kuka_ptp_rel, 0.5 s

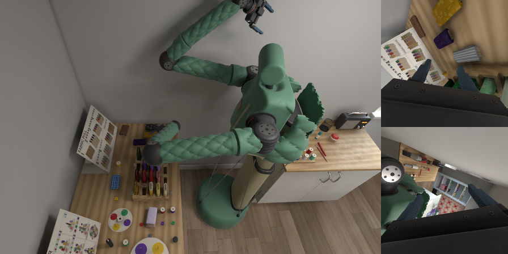R joints 94 -5 3 133 11 75 54, 113 -290 965, -82 -23 -52, -30 -60 74, 110. L joints 85 16 -126 112 25 -77 -4, 694 -44 139, 70 2 -71, -59 58 -56, 64. Torso joints 901. Base. Camera 485 950 1462, -3 -65 -76, -99 -7 10

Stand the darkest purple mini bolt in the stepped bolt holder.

R: PTP_REL {A1 -0.16, A2 -0.01, A3 -0.02, A4 0.25, A5 0.00, A6 -0.08, A7 -0.01}
L: PTP_REL {A1 -1.10, A2 -6.83, A3 -1.07, A4 -12.73, A5 8.16, A6 3.52, A7 -40.04}
SET_torso({t1 2.1})
